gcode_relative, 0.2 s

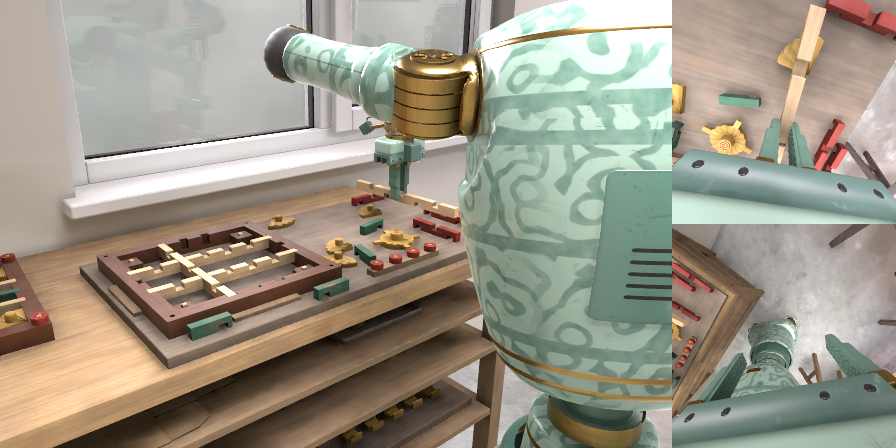R 347 -168 303, 0 -1 -100, 0 -100 1, 110. L 507 243 89, 1 0 -100, 69 -73 0, 13. Base. Camera -698 349 438, 94 2 -33, 2 -100 -1

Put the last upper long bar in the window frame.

T2 G91 G1 X-35.3 Y46.2 Z1.2 A-0.1 B0.1 C-0.7 S0.0
